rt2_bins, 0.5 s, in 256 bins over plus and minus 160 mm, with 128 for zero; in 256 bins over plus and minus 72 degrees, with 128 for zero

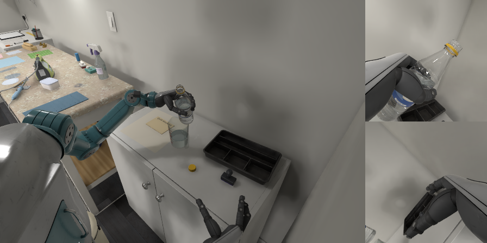R 522 138 141, 0 100 0, 100 0 0, 96, tips 15 -12 123, 21 106 124, 4 106 125. L 454 444 249, 67 -69 -29, -74 -57 -36, 22, tips 15 -24 123, 20 -65 124, 5 -58 124. Camera 426 -170 655, 0 80 -60, 100 -3 -3

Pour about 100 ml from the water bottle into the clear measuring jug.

0 128 128 128 128 128 128 0 128 128 128 128 128 128 128 128 128 124 212 114 158 119 138 235 128 128 128 128 128 128 128 128 128
